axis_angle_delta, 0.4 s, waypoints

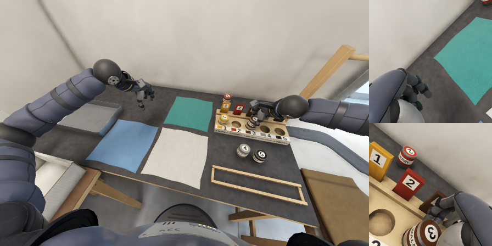R 552 -300 942, 5 1 -100, 99 -14 4, 39, tips 15 19 124, 24 72 125, 6 73 125, -10 43 56, -22 41 51. L 551 215 1013, 0 0 -100, -95 32 0, 34, tips 15 -13 125, 15 -81 125, 6 -44 74, -10 -40 66, -22 -39 59. Base. Head 5 50. Camera 127 7 1391, 64 6 -77, 9 -100 0

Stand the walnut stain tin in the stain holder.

right position: 0.0 0.1 -0.9; gripper: 2.4; thumb: 0.1 2.0 -0.4; index: -0.1 -1.0 -0.2; middle: 0.0 -0.9 -0.3; ring: 0.1 -0.1 0.0; little: 0.0 0.0 0.0
left position: 0.0 0.0 0.0; gripper: 3.4; thumb: 0.0 0.0 0.0; index: 0.0 0.0 0.0; middle: 0.0 0.0 0.0; ring: 0.0 0.0 0.0; little: 0.0 0.0 0.0
base: 0.0 0.0 0.1
head: 0.1 0.0
